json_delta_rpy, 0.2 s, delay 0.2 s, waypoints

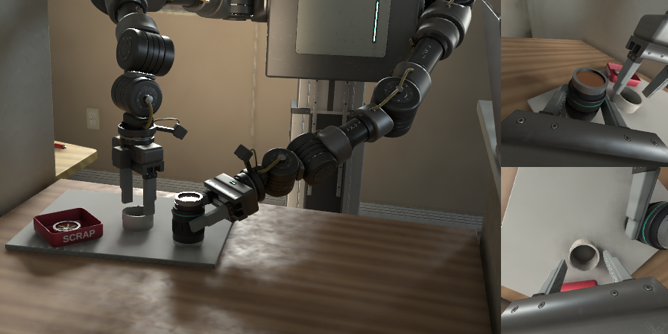R 592 -399 858, 1 0 -100, 73 68 1, 68. L 652 -296 856, 57 -77 -28, -81 -59 0, 57. Camera 1858 -143 1351, -95 -3 -31, -5 100 4

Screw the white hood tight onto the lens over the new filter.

{"right": {"position": {"x": -0.4, "y": -0.7, "z": -25.1}}, "left": {"position": {"x": 0.8, "y": 0.3, "z": -0.1}, "rotation": {"roll": -0.1, "pitch": 0.0, "yaw": -0.1}, "grip": 0.44}}
